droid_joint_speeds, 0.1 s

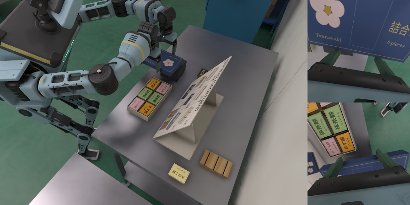R joints 126 3 -82 67 -88 99 7, 565 19 969, 0 0 -100, -84 55 0, 100. L joints 129 17 -88 57 93 -98 -83, 649 149 971, 1 2 -100, -84 55 0, 100. Torso joints 358. Base. Camera 622 -760 1677, -3 60 -80, 100 4 0

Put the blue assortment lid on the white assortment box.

[0.02, -0.01, 0.03, -0.01, 0.02, 0.00, -0.06, 0.09, 0.01, 0.04, 0.05, 0.12, 0.04, -0.01, 0.10, 0.09, 0.000, 0.000, 0.000, 0.00]
